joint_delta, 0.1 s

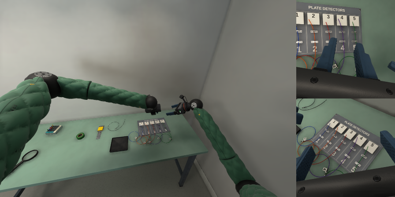R joints 17 34 -2 114 -112 74 -26, 775 -310 244, 54 62 -56, 75 -66 0, 110. L joints 99 16 -111 106 -125 57 96, 766 -172 248, 52 -27 -81, -22 -96 18, 30. Torso joints 826. Base. Camera 154 -19 758, 84 -14 -52, -16 -99 0

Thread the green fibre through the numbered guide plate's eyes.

R499500500499501499498500 L499556487558419491519500
